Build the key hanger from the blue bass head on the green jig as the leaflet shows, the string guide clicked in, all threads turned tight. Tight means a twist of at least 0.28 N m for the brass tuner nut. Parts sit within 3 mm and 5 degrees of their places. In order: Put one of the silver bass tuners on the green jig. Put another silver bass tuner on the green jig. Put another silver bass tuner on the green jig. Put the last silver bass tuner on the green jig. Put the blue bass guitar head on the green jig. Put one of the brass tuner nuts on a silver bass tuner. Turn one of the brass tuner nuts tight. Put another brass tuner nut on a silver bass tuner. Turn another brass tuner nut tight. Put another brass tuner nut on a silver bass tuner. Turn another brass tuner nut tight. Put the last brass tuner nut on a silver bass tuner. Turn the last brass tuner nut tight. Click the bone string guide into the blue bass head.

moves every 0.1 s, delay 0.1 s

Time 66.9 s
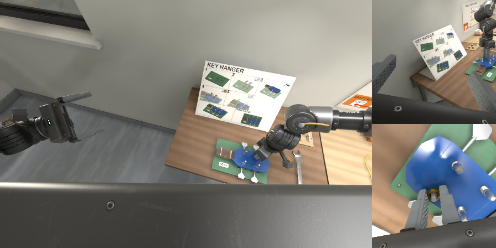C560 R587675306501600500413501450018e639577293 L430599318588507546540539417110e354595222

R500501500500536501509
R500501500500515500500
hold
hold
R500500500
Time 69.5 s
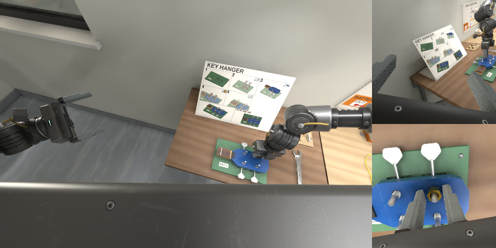C560 R586676306500600500600500496027e637573296 L430599318588507546540539417110e354595222

R500500500500443500500
R500500500500443500500e499496503
R500500500500444500500
R500499500500444500500
R500500500499443500500e499495504
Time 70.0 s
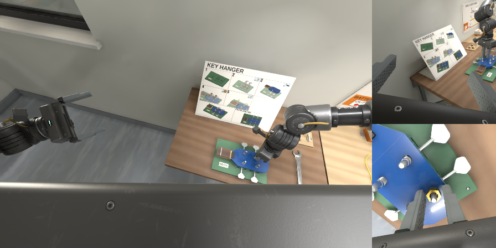C560 R587676306500600500557500582027e637571298 L430599318588507546540539417110e354595222

R500500500499443500500
R500500500500444500500
R500500500500448501500
R501500500500466500500e499497502
R501500500500487500500
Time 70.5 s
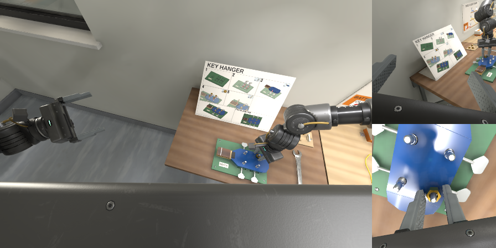C560 R586676306500600500462500592027e636570299 L430599318588507546540539417110e354595222

hold
R500500500500500500473
hold
hold
hold
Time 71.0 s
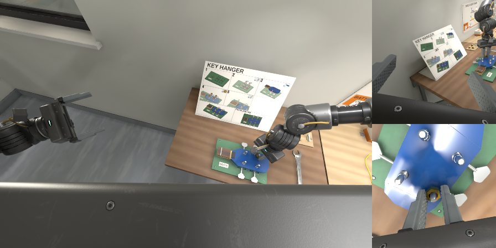C560 R587676306500600500451500587019e636569299 L430599318588507546540539417110e354595222

R500499500500504500500
R500500500500522500500
R500500500500543500500
R500500500500554500500e501501499
R500500500500556500500
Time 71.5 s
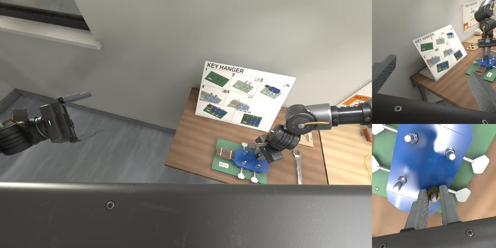C560 R587676306500600500479500598018e636570299 L430599318588507546540539417110e354595222

R500500500500556500500
R500500500500557500500
R499500500501557500500
R499500500501556500500e501502498
R499500501500556500500
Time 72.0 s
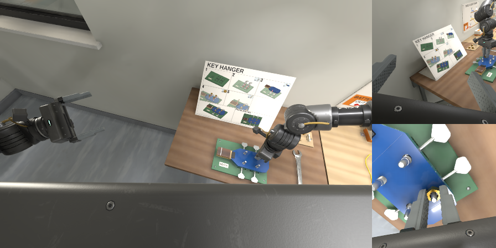C560 R587676306500600500572500570018e637571297 L430599318588507546540539417110e354595222

R500499501500557500500
R500499501500556500500
R500500500501556500500
R500500500501556500500e501502498
R500500501501556500500
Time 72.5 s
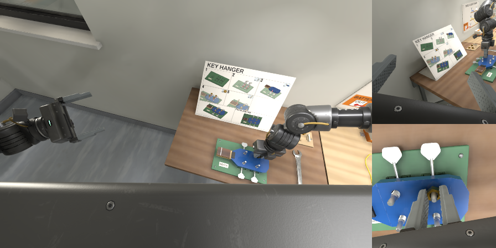C560 R587676306500600499597500477018e638573296 L430599318588507546540539417110e354595222

R500499501500557500500
R500499501500557500500
R500500501500557500500
R500500501501557499500e500502499
R500500500501556499500
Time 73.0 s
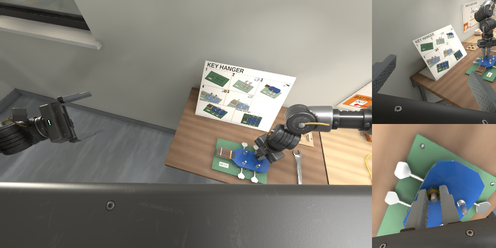C560 R587676306500600499542500409018e639575294 L430599318588507546540539417110e354595222

R500500501500556500500
R500500501500556500500
R500500501500557500500e501501499
R500500500501556500500
R500499500501557500500
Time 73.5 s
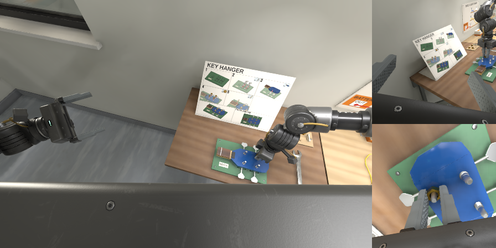C560 R586676306500600499437500422018e638577293 L430599318588507546540539417110e354595222

R500499500500557500500
R500500500500552500510e499501500
R500500500500534500509
hold
hold
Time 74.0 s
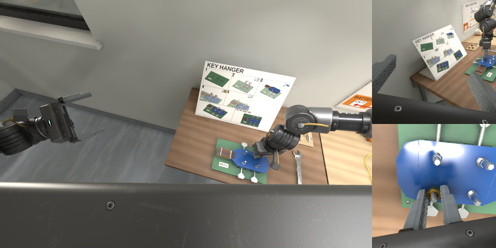C560 R586676306500600500400500499027e639577292 L430599318588507546540539417110e353595222

R500500500500500500500
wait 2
R500500500500477500500
R500500500500455500500
R500500500500445500500
R500500500500444500500
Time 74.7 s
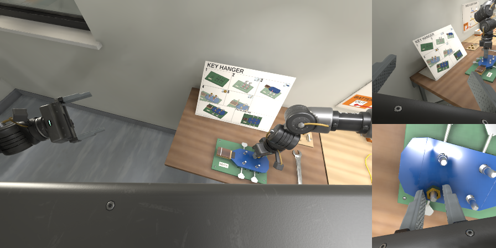C560 R587676306500600500404500472027e639577292 L430599318588507546540539417110e354595222

R500500500500444500500e499495504
R500500500500444500500
R500500500500444500500
R500500500500443500500
R500499500500443500500e500496503
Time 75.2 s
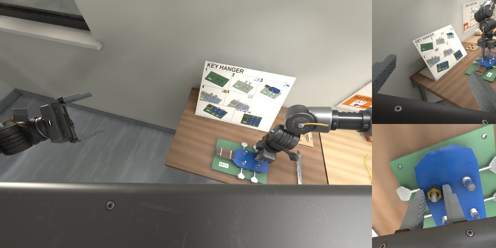C560 R587676306500600500472500404027e639576294 L430599318588507546540539417110e354595222

R500499500500444500500
R500500500500443500500
R500500499500443500500e499496503
R500500500500444500500
R500500500500444500500
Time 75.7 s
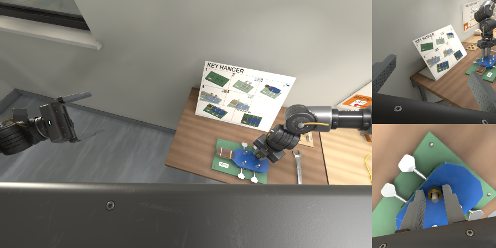C560 R587676306500600500567500426027e638574295 L430599318588507546540539417110e354595222

R500500500500444500500e499496503
R500500500500444500500
R500500500500444500500
R500500500500444500500
R500500500500444501500e499495503
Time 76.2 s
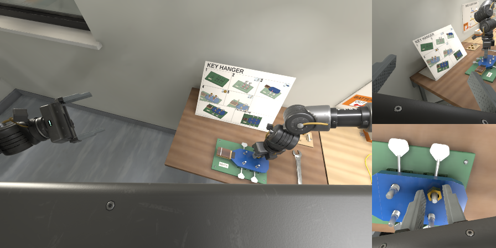C560 R587676306501600500599500517027e637573297 L430599318588507546540539417110e354595222

R500500500500444501500
R501500500500444500500
R500499499500444500500
R500500500500444500500e498495504
R500500500500444500500
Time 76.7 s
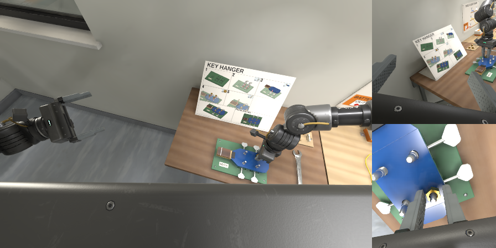C560 R587676306500600500539500592027e637571298 L430599318588507546540539417110e354595222

R500500500500443500500
R500500499500447500500
R500500500500466500500
hold
hold
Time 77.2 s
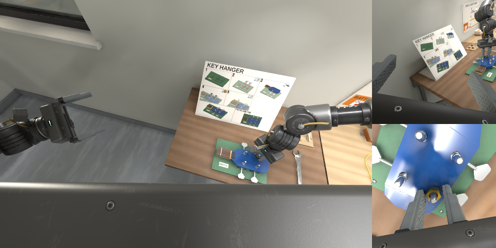C560 R586676306500600500453500588027e636570299 L430599318588507546540539417110e354595222

R501500500500500500473
hold
hold
hold
R499500500500504500500
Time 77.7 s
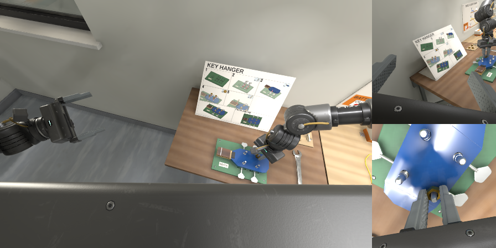C560 R587676306500600500451500587018e636569299 L430599318588507546540539417110e354595222

R499500500500523500500e499499502
R500500500500543500500
R500500500500554500500
R500500500500556500500
R500500500500557500500
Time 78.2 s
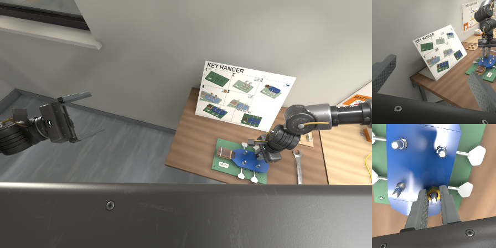C560 R587676306500600500499500600018e636570299 L430599318588507546540539417110e354595222

R499500500500557500500e501501499
R499500500500557500500
R499500501500556500500
R499500501501556500500
R500500501501557500500
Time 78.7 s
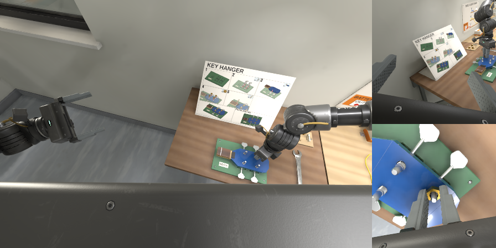C560 R587676306500600499578500562018e637572297 L430599318588507546540539417110e353595222

R500500501501556500500e502502497
R500500501500557500500
R500500501500557500500
R500500501501557500500
R500500501501556500500e502502497
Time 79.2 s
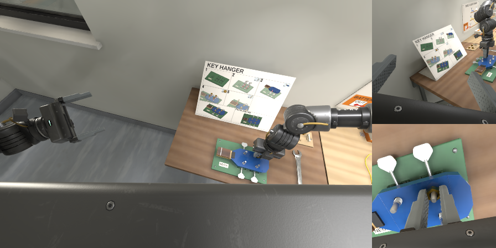C560 R587676306500600499591500458018e638574296 L430599318588507546540539417110e354595222

R500500501501556500500
R500500501500557500500
R500500501500556500500
R500500501500556500500e500501499
R500500500500556499500
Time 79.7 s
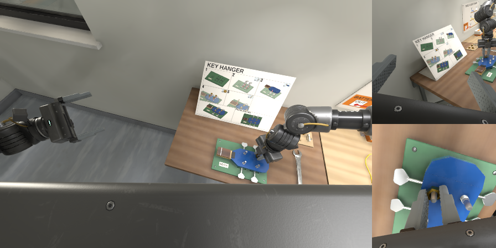C560 R587676306500600499513499401018e638576294 L430599318588507546540539417110e354595222

R500499500500557499500
R500499500501556500500
R500500500501557500500
R500500500500557500500e501502498
R500500501500557500500
